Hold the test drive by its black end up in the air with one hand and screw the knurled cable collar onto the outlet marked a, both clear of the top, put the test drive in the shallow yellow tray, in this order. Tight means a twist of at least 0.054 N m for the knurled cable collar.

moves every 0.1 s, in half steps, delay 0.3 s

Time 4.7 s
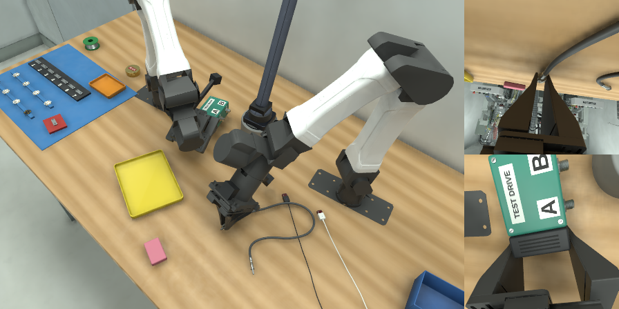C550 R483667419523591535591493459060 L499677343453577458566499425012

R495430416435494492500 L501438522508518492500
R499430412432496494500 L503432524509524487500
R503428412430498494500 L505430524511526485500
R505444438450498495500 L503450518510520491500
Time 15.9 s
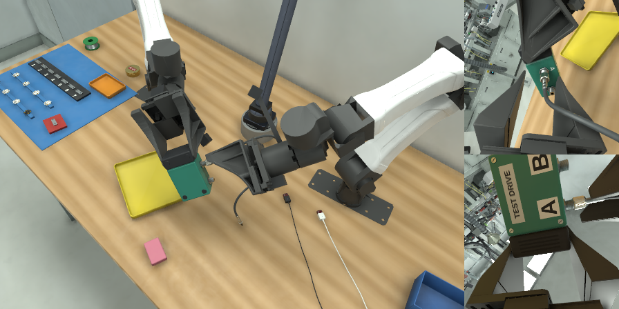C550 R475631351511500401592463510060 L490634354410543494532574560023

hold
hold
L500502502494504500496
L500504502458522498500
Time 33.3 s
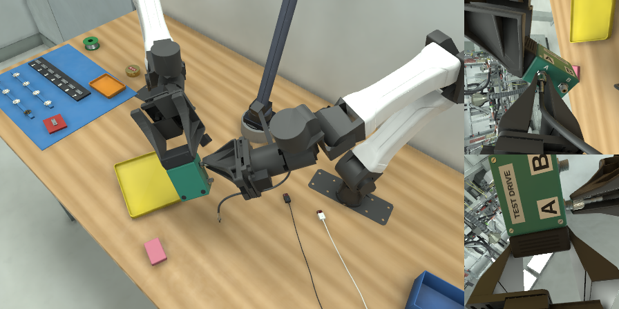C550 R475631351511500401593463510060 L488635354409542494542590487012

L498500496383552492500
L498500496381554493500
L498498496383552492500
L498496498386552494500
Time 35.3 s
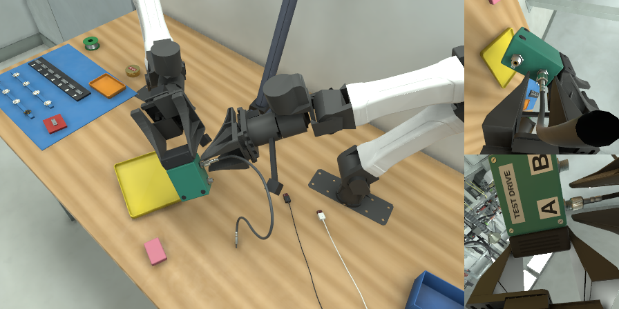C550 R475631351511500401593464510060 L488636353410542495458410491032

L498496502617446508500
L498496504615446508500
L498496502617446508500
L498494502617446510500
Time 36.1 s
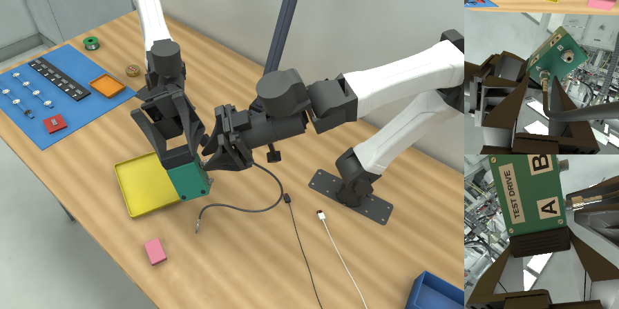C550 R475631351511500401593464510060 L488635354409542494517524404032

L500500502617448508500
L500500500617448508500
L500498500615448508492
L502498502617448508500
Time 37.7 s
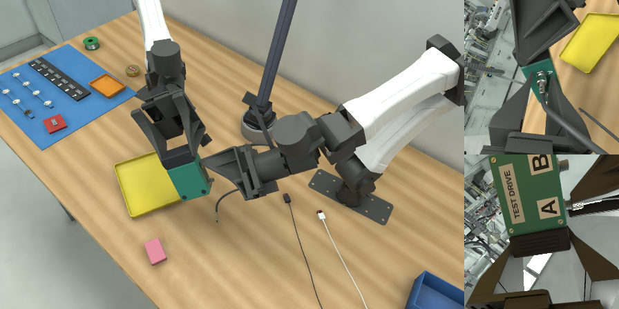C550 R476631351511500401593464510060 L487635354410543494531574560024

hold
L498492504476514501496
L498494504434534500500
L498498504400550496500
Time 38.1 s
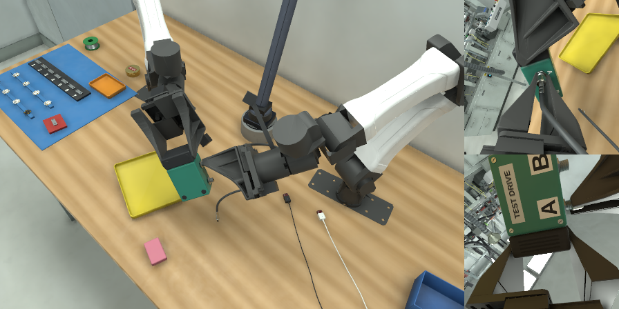C550 R476631351511500401592463510060 L487635354410543494531574560012

L498500504386556494500
L500502502383558492500
L500502498383556492500
L500504496383554492500
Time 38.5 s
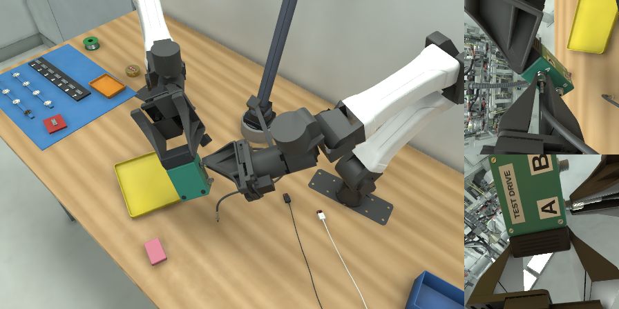C550 R475631351511500401593463510060 L488635354410542493541590510012

L500502496385552492500
L500502496385552492500
L498500496381554493500
L498498496381554493500
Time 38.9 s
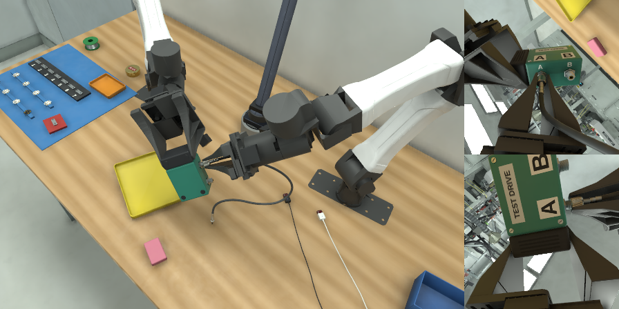C550 R475631351511500401593464510060 L488636354409541495532562429012

L500498498383554492500
L500496500385552492500
L498496500383554492500
L498494502384554494500
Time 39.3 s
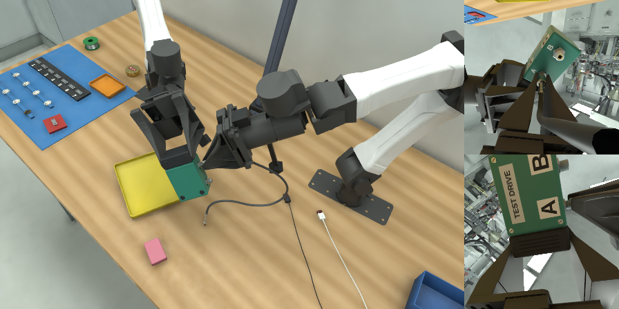C550 R475631351510500401593464509060 L488636353409542495495477403012

L498494504386556494500
L498494504384556494500
L498494504386556494500
L498494504410544495512
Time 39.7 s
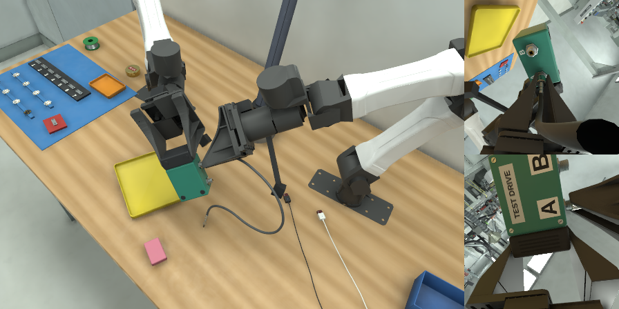C550 R475631351511500401593464510060 L488636352410542494467422447012

L498494506452524499500
L498494506484510501500
hold
L498498504522490503508
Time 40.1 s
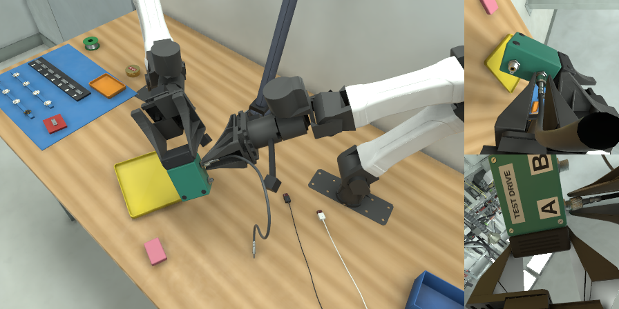C550 R475631351511500401593464510060 L488636353410542494457412522024

L500500504566470506500
L498498502601454508500
L498494502611450510500
L498494504613450510500
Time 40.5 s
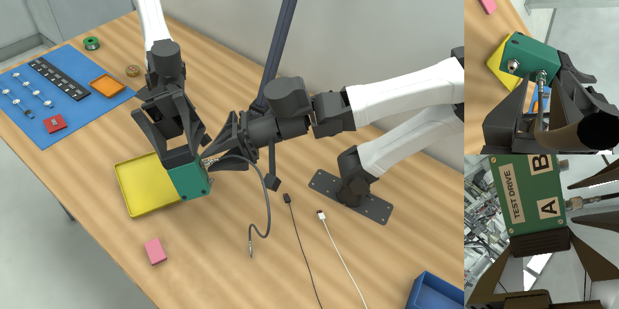C550 R475631351511500401593464510060 L488636353410542494458409501032

L500496502617446508500
L498496502619446507500
L498494504617448508500
L500494504615448510500
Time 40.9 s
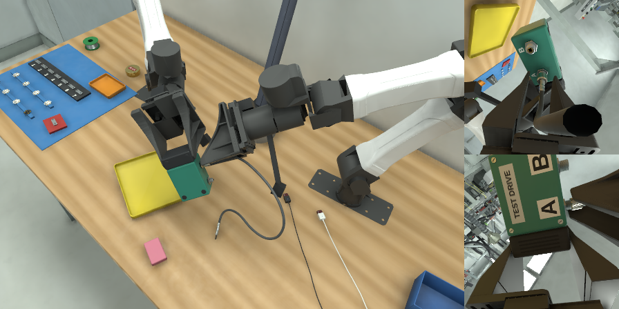C550 R475631351511500401593464510060 L488636353409542494477439424032

L500494504615446510500
L500496502615448508500
L496496502617448508500
L496496500617446510500
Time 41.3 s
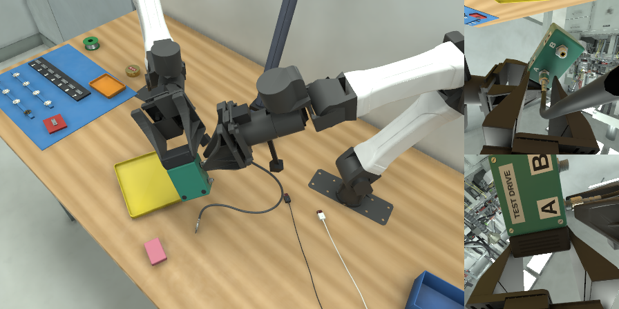C550 R475631351511500401593464510060 L488635354409542494513514402032

L498498502619446507500
L500500502619446507500
L500498502615448508500
L500498502615448508492
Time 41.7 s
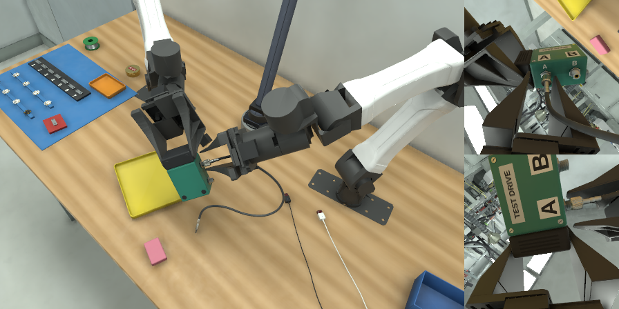C550 R475631351511500401593464510060 L487635354409542494539579453032

L500498502617448510500
L502498502595458507500
L500496500550478505500
hold
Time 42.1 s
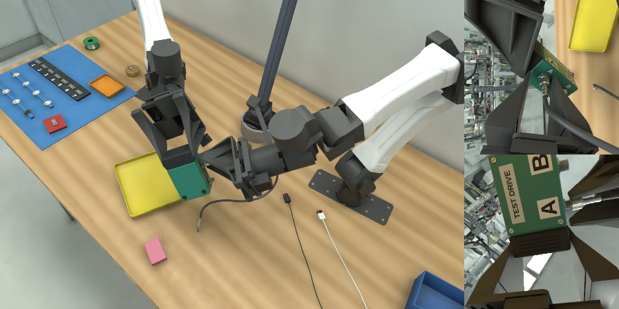C550 R476631351511500401593464510060 L487635354410542494537584539024

hold
hold
hold
hold
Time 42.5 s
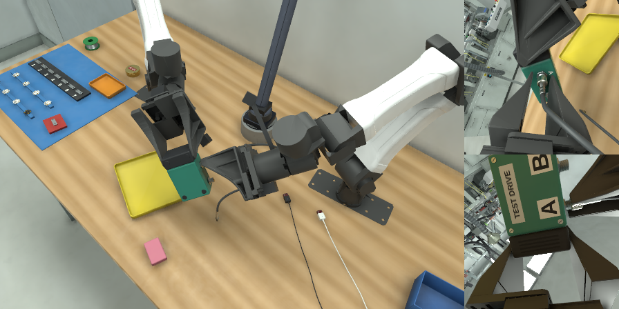C550 R476631351511500401593464510060 L487635354410543494531574560024

hold
L500494504500502502485
hold
hold
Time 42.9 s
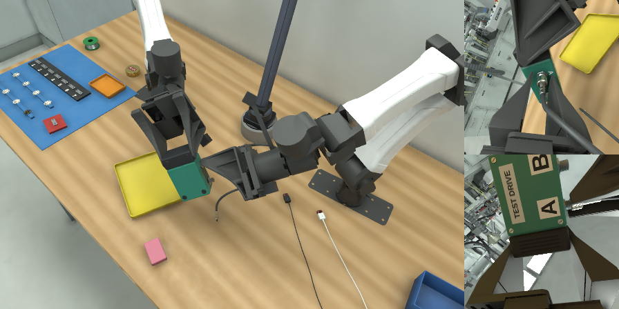C550 R476631351511500401593464510060 L487635354410543494531574560024

hold
L498494504476512501496
L500496504432532500500
L498498504400550496500
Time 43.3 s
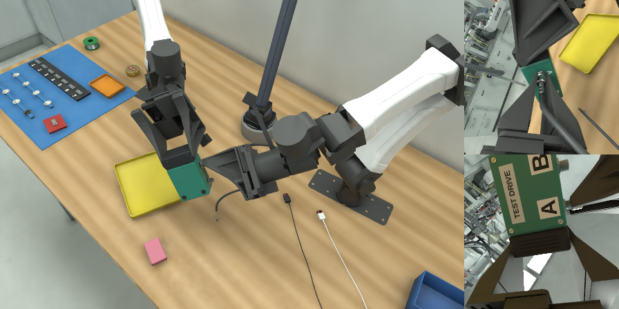C550 R475631351511500401593464510060 L487635354410543494531574560012

L498500504385558492500
L500502502385556492500
L502502498386554494500
L502504498385554492500
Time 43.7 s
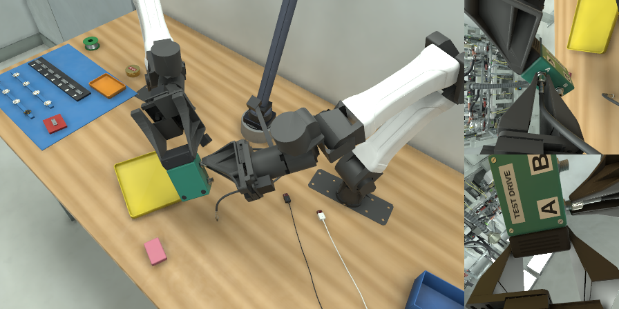C550 R475631351511500401593464510060 L487635354410542494542590509012

L500502498383554492500
L500502498381554493500
L500500496383552492500
L500498496385552492500
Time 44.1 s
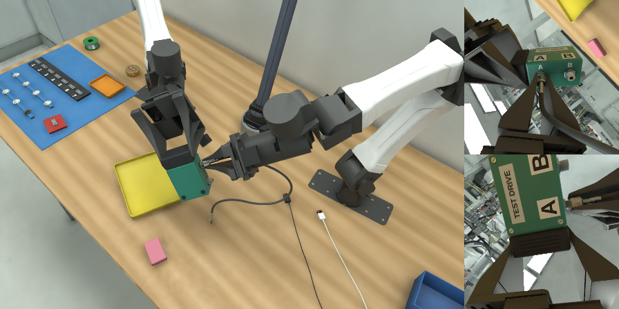C550 R475631351511500401593464510060 L488636354409541495529555421012

L500498498383554492500
L498496498381554493500
L498496498383554492500
L498494500383554492500
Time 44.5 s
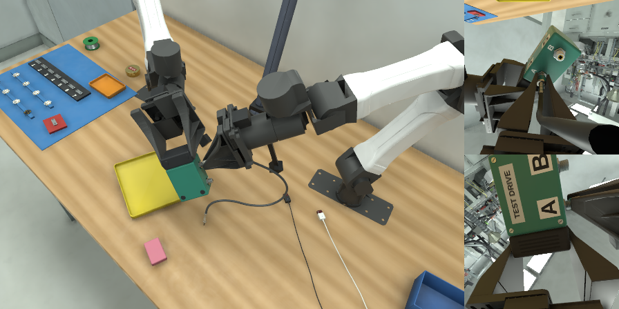C550 R475631351510500401593464510060 L488636353409542495495478403012

L498494502386554494500
L498494502386554494500
L498494504382556495500
L498494504406546495512
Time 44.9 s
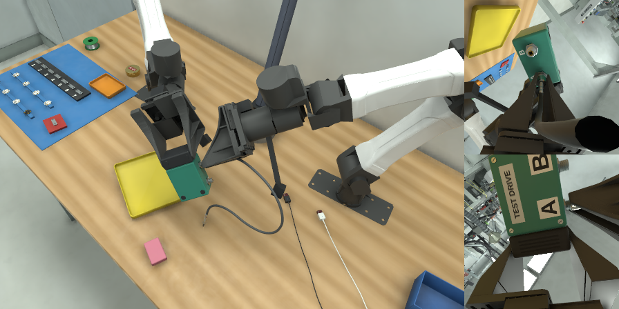C550 R475631351510500401593464510060 L488636352410543494467422447012

L498494504450526499500
hold
hold
L500500502524490503508
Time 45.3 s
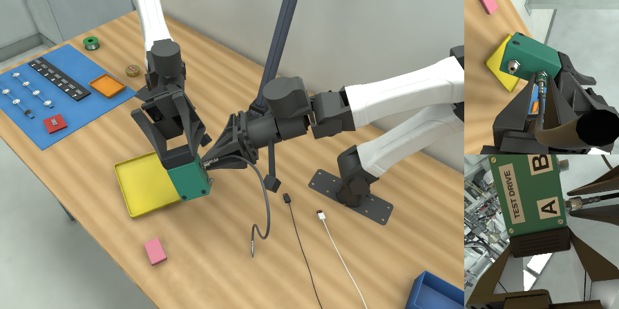C550 R475631351511500401593464510060 L487636352410542494457412520024

L502500502566470504500
L500496502599454507500
L498492504613448510500
L498494504617446510500
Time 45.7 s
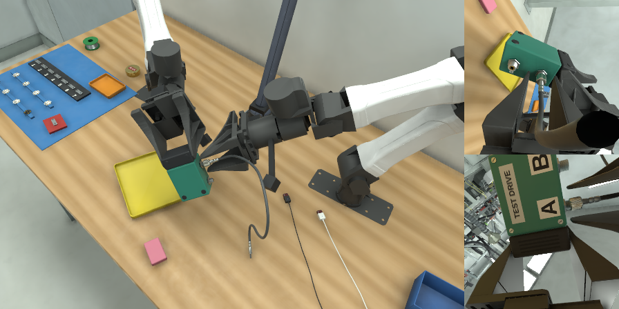C550 R475631351511500401593464510060 L488636353410542495457410510032

L498496502617446508500
L498496502615446508500
L498496504615446508500
L498496504615448510500
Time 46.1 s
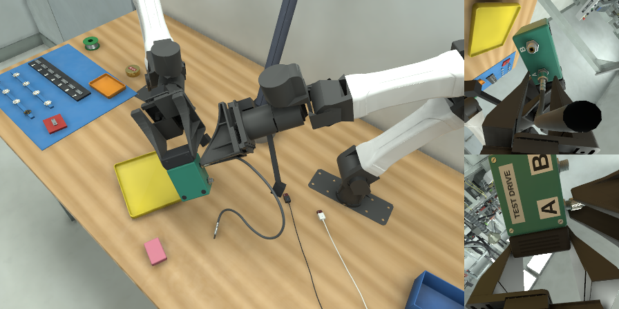C550 R475631351511500401593464510060 L488636353409542495473433431032

L496494502615448510500
L498494502615448508500
L498494504615448508500
L498494502617446510500
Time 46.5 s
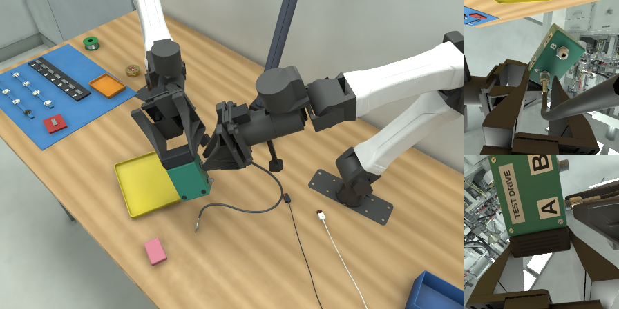C550 R475631351511500401593464510060 L488636354409542494508505400032

L500498502619446509500
L502498500617446508500
L500496500617446508500
L500496500615448508492
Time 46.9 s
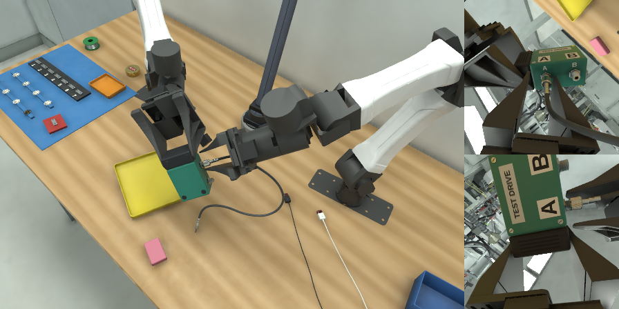C550 R475631351511500401593464510060 L487635354409542494537573443032

L502500502617448510500
L502498500595458509500
L502494500548480505500
L498490504514496503500
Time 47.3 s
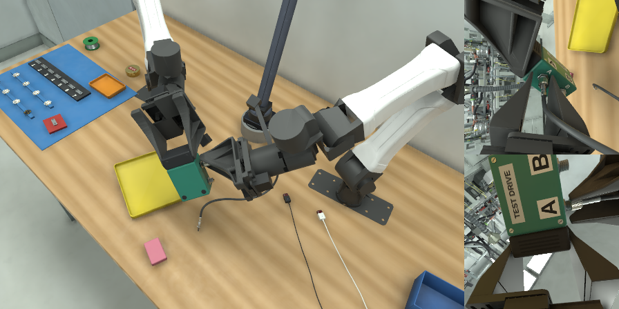C550 R476631351511500401593464510060 L487635354410542494539587529024

hold
hold
hold
hold
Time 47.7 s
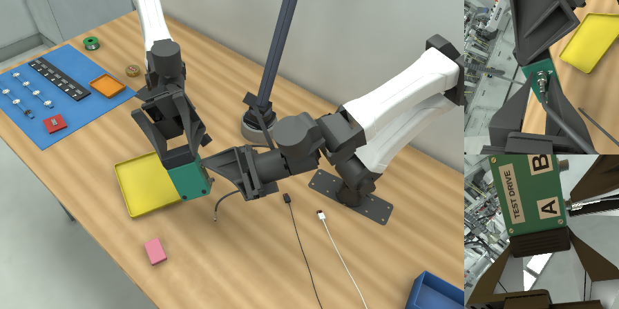C550 R476631351511500401593464510060 L487635354410543494531574560024

hold
hold
hold
hold
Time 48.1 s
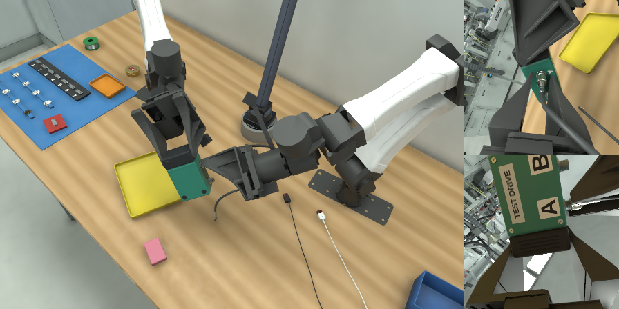C550 R476631351511500401593464510060 L487635354410543494531574560024

hold
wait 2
L498492504500502504484
hold
hold
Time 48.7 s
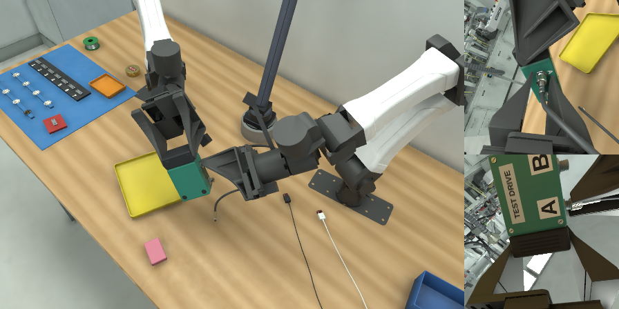C550 R476631351511500401593464510060 L487635354410543494531574560024

hold
L498494504492506502495
L498494502458522500500
L498496504422538496500
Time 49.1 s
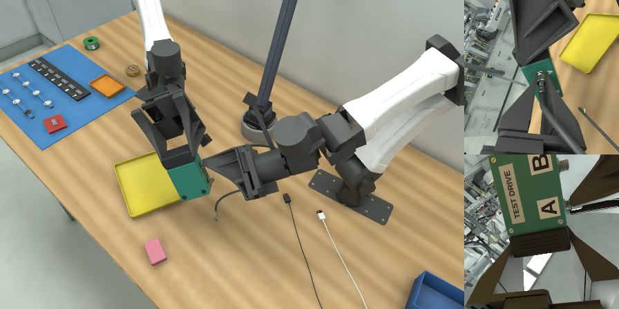C550 R476631351511500401593464510060 L487635354410543494531574560012

L498498504404548495500
L500500504402550495500
L498502502401550493500
L498502498401546493500
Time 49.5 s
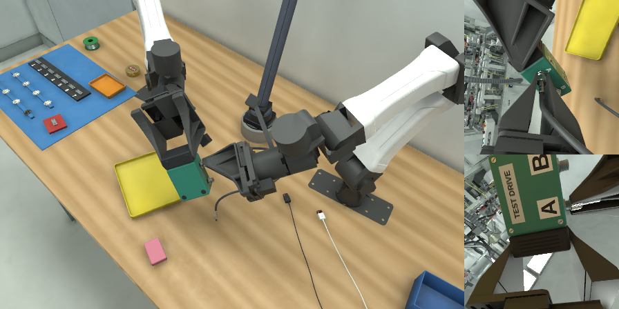C550 R475631351511500401593464510060 L488635354410542493540588524012

L500502498399546494500
L500502498399546494500
L498502498399546494500
L498500496399546494500
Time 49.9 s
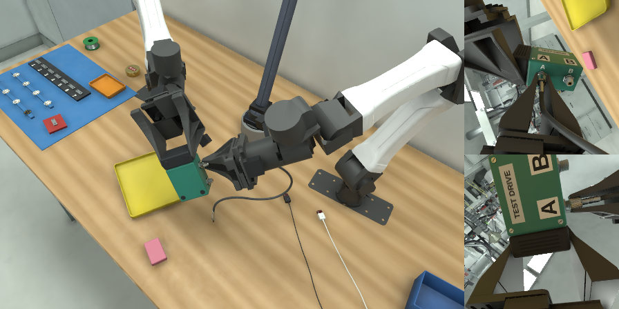C550 R475631351510500401593464510060 L488636354409542495539578450012

L498500498399546494500
L498498498399546494500
L500496498397546494500
L498496500403544493500
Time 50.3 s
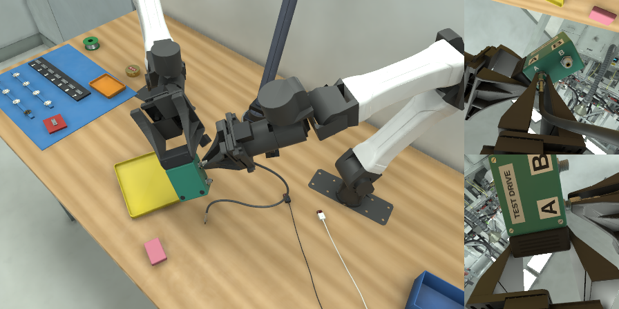C550 R475631351510500400593464509060 L488636353409542495516523404012

L500498502438530495500
hold
hold
hold
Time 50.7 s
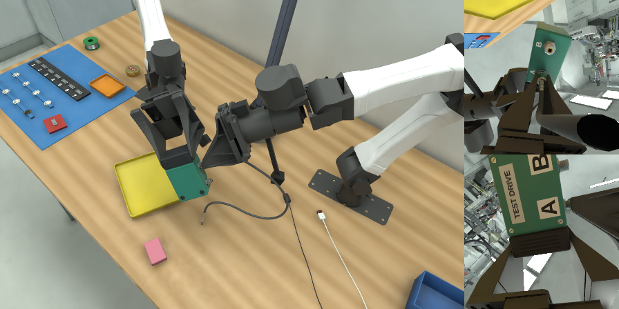C550 R475631351510500401593464509060 L487636353409542494487458410012

hold
hold
hold
hold
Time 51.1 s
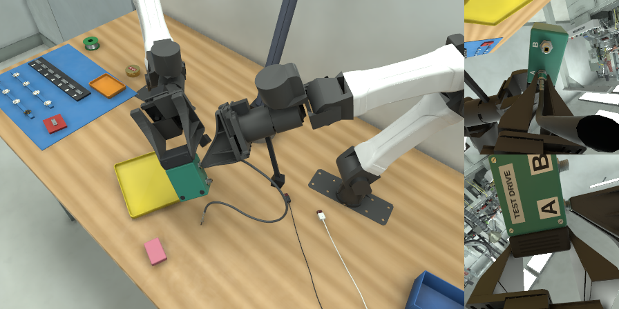C550 R475631351510500401593464509060 L487636353409542494486457411012

hold
hold
hold
L500500502496502500524
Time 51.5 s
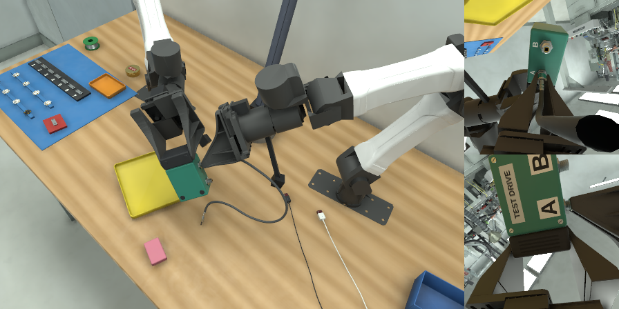C550 R475631351510500401593464509060 L487636353409542494486457411012

hold
hold
hold
hold
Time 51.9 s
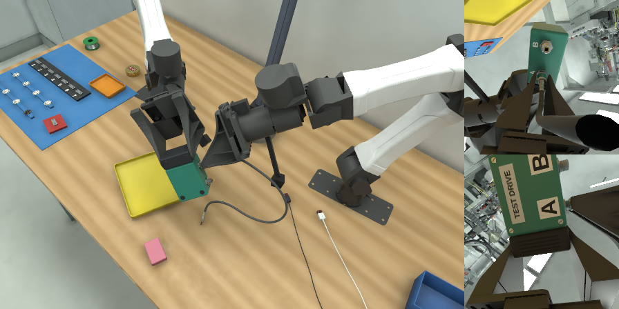C550 R475631351510500401593464509060 L487636353409542494486457411027

hold
L508486502
L516470503498502500505
L526448507498502496500
R508416494473498487500 L534430506497502490521
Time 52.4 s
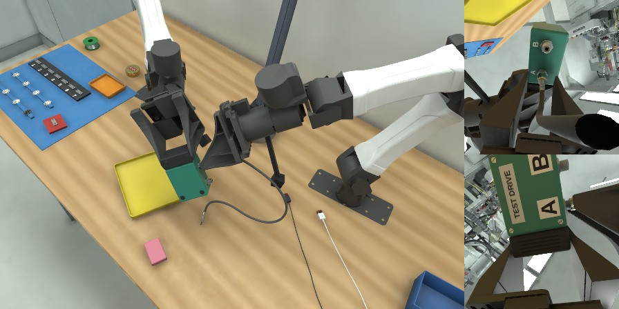C550 R475631351510500401593464509060 L488636353409542494486456411036

R504420496480498495500 L546410505501502478500
R500422498488500503500 L558404507502502466512
R496422502499500512500 L561410509502500464500
R488422503507500520500 L556428507502500466504
